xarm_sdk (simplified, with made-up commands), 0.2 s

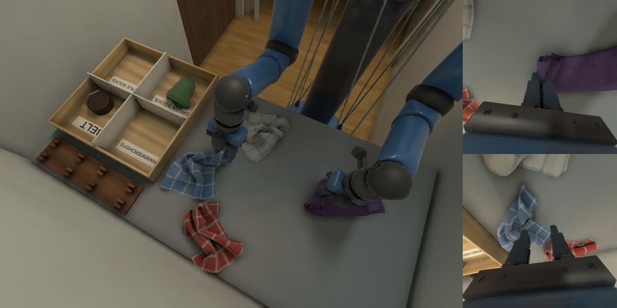R 442 -274 116, 24 -5 -97, 23 97 1, 39. L 436 27 64, -2 -27 -96, 7 96 -27, 9. Base. Camera 660 -139 731, -33 -17 -93, -36 93 -4
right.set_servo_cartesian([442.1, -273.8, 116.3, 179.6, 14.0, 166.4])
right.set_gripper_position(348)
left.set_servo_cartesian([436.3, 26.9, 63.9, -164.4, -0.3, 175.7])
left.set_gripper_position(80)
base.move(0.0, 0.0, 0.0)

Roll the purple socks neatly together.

right.set_servo_cartesian([442.0, -273.8, 116.4, 179.6, 14.0, 166.4])
left.set_servo_cartesian([436.0, 35.3, 62.5, -159.0, 0.4, 180.3])
left.set_gripper_position(38)
